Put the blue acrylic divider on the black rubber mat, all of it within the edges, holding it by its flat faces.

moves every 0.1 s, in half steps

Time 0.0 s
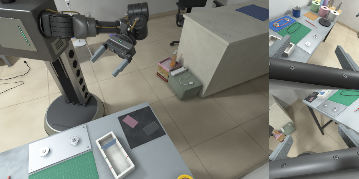C547 R331605349592539499491517402110e228605392 L474591365437536431425498566110e506602465

hold
L504510485502502499500
L511524460504504495500
L518542433507506490500
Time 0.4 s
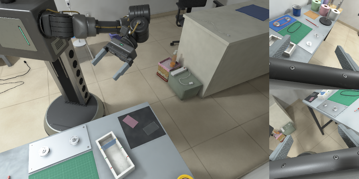C547 R331605350592539499491517402110e228605392 L475594360437538432426498568110e507600463

L522556417511508485476
L524564411513510483500
L521566410513510483460
L521570410513510483468e516462397
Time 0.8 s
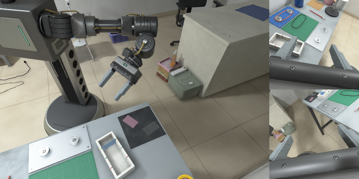C547 R331605349592539499491517402110e228605392 L480606343437550440431500573073e512591447

L518574413514510482460e512468390
L516580417514512482470
L512586422515512479475
L505590429515512479500
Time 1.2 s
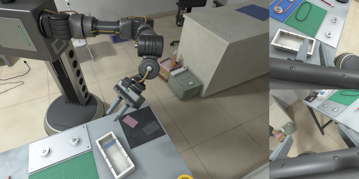C547 R331606349592539499491517402110e228605392 L483619329438560450437500577026e513585426

L499592441515512479500
L495582456511510482500
L492568471509508486500
L492544486506504491500
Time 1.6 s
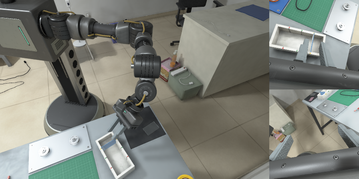C547 R331606349592539499491517402110e228605392 L482636319443572460443500582026e511583411

hold
hold
hold
hold
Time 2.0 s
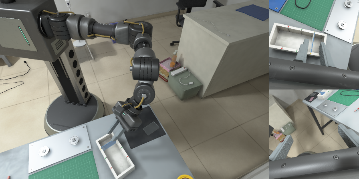C547 R331605349592539499491517402110e228605392 L482638319443572461443500582026e511583409

L494518495
L486536491
L482548489
L483542487
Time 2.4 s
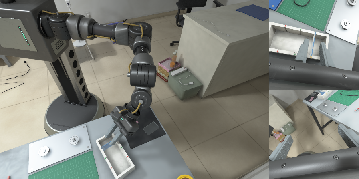C547 R331605349592539499491517402110e228605392 L479643318443573461443500582026e510584408

L489536491500498500500
L491526494
L493516498
hold
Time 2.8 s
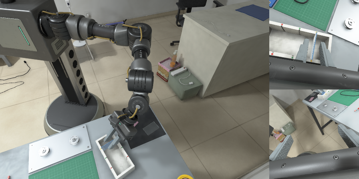C547 R331605349592539499491517402110e228605392 L477649316444573460443500582026e510585406

hold
L500498500500500500474
hold
hold
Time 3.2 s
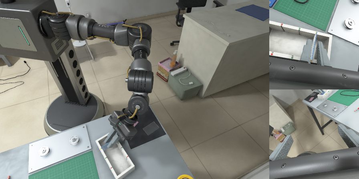C547 R331605349592539499491517402110e228605392 L477649316444573460443500582007e510585406

hold
hold
hold
L500498500
L500490500
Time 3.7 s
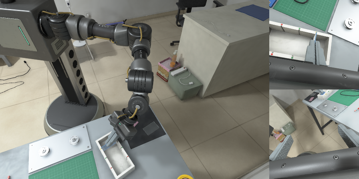C547 R331605349592539499491517402110e228605392 L477649316444573461443500582001e510585406

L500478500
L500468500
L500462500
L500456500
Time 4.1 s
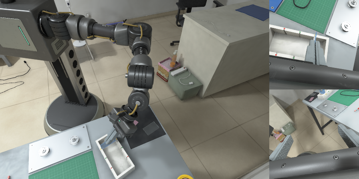C547 R331605349592539499491517402110e228605392 L478643316444573460443500582001e510584407

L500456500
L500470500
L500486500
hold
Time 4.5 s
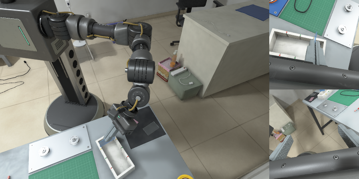C547 R331605349592539499491517402110e228605392 L478638316444573460443500582001e510583407

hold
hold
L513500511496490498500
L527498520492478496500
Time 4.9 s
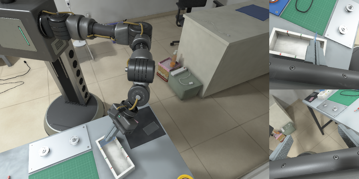C547 R331606349592539499491517402110e228605392 L479638317446573457440502580001e510583408

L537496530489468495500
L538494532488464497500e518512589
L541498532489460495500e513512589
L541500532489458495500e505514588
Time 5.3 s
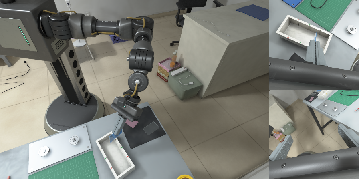C547 R331605349592539499491517402110e228605392 L486637323461570441422509562001e513585425

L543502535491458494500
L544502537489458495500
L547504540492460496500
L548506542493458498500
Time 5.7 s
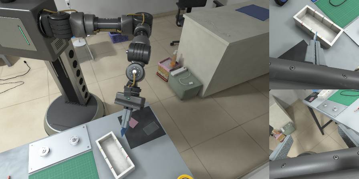C547 R331605349592539499491517402110e228605392 L495638330481567429409515538001e513586440

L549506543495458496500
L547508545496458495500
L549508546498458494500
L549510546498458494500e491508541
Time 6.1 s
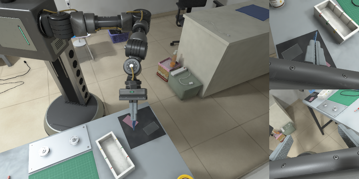C547 R331605349592539499491517402110e228605392 L504639339504566425402518510001e512587451

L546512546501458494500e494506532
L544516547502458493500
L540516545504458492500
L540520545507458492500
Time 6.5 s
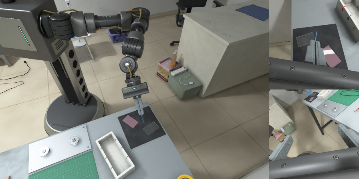C547 R331605349592539499491517402110e228605392 L513642348528566431404522483001e511587456

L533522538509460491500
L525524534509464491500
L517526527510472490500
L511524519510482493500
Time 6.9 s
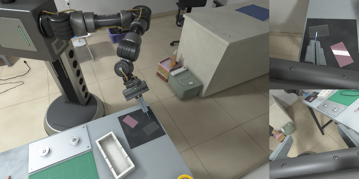C547 R331605349592539499491517402110e228605392 L517647354545568443411529464001e512583451

L505516511506490495500
hold
hold
L500500500
hold
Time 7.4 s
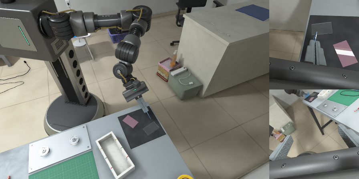C547 R331605349592539499491517402110e228605392 L518649355548569445413531462001e513582448

L500506500507498502500
L500516500516496505500
L500520500519494506500
L499516498
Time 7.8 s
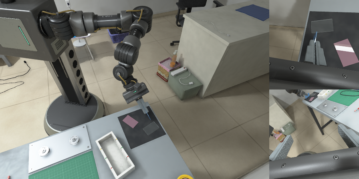C547 R331605349592539499491517402110e228605392 L518651355547574452413531463001e513581442

L500508500504498502519
hold
hold
hold
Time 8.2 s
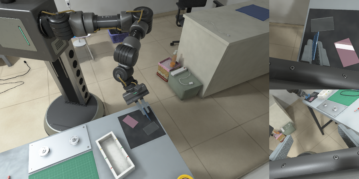C547 R331605350592539499491517402110e228605392 L518652355547575454413531463018e513581440

hold
hold
L494504499
L488516497
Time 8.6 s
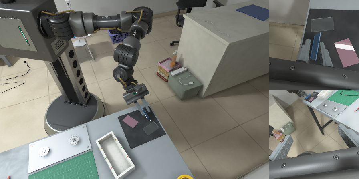C547 R331605349592539499491517402110e228605392 L518652355547575454413531462020e513581440

L482520493
L479514491
L479504491
L480498493
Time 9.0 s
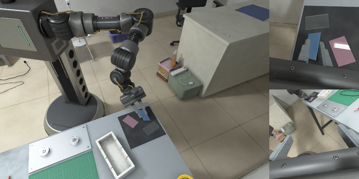C547 R331605349592539499491517402110e228605392 L514655354547575453413531463020e514581436

L477494492500502500500
L474484492500506500500e502506486
L471464494500512500522e501508502
L474440499500520500500e500498527
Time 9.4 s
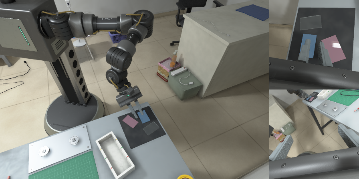C547 R331606349592539499491517402110e228605392 L509652352545575452411531466020e514582433

L479424505501528502537e501486549
L483416507500532500500e498472558
L486422508500528500525e494468554
L488434504500524500500e494466539
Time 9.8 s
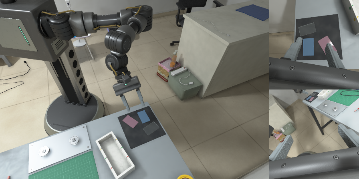C547 R331605350592539499491517402110e228605392 L506637353535575444407531483060e513578443

L493456500500516500500e494472526
L496478498
hold
hold
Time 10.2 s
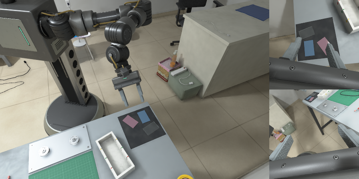C547 R331605349592539499491517402110e228605392 L504631353531575442406531490060e512574446

hold
hold
hold
hold
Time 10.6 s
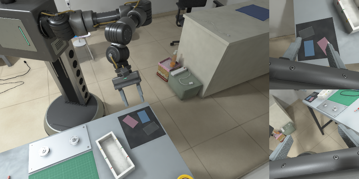C547 R331605349592539499491517402110e228605392 L505631353531575442406531490060e512574446

hold
hold
hold
hold
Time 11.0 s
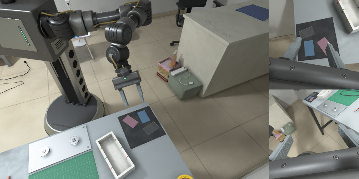C547 R331605349592539499491517402110e228605392 L505631353531575442406531490060e512574446

done
